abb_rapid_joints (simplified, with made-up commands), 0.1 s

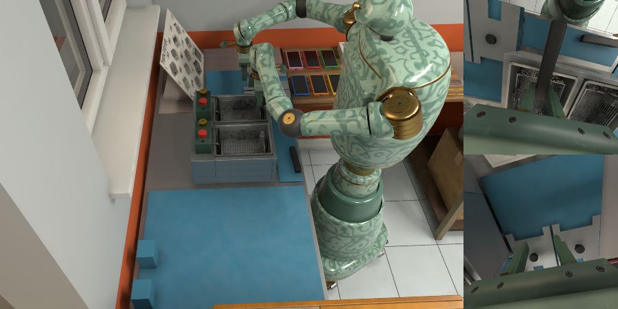R joints 68 62 -69 100 111 -107 70, 459 -357 136, 0 0 -100, 0 -100 0, 50. L joints 73 -12 -70 75 110 -133 -52, 415 -127 184, 1 -2 -100, 0 100 -2, 21. Torso joints 369. Base. Camera 553 1066 1226, -2 -66 -75, -100 4 -1
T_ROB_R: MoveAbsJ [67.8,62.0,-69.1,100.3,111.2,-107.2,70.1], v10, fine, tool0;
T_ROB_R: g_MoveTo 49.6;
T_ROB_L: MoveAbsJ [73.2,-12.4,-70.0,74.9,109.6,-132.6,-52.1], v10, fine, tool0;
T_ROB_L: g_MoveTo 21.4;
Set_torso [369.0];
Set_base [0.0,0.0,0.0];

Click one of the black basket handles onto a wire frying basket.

T_ROB_R: MoveAbsJ [67.8,61.7,-69.1,99.7,111.2,-107.3,69.8], v30, fine, tool0;
T_ROB_L: MoveAbsJ [71.2,-12.6,-70.0,73.7,106.6,-131.2,-54.5], v80, fine, tool0;
T_ROB_L: g_MoveTo 0.3;
